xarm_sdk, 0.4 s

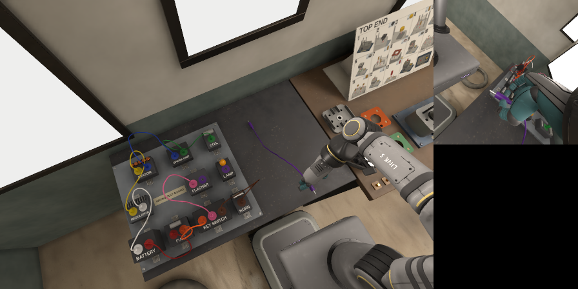R 317 32 203, -14 3 -99, -8 100 4, 2, tips 15 28 90, 16 48 92, 6 38 53. Base. Camera 287 291 901, 35 -9 -93, -41 -91 -6
arm.set_servo_cartesian([316.5, 31.8, 203.0, 177.6, -7.8, -175.2])
arm.set_gripper_position(19)
arm.move_thumb(15.2, 28.4, 89.9)
arm.move_index(15.7, 47.6, 91.6)
arm.move_middle(5.8, 37.9, 53.4)
base.move(0.0, 0.0, 0.0)

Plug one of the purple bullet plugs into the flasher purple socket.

arm.set_servo_cartesian([314.3, 29.0, 313.1, 176.7, -0.1, -173.0])
arm.set_gripper_position(0)
arm.move_thumb(16.2, 37.5, 86.0)
arm.move_index(17.4, 39.6, 87.5)
arm.move_middle(5.8, 38.0, 53.3)
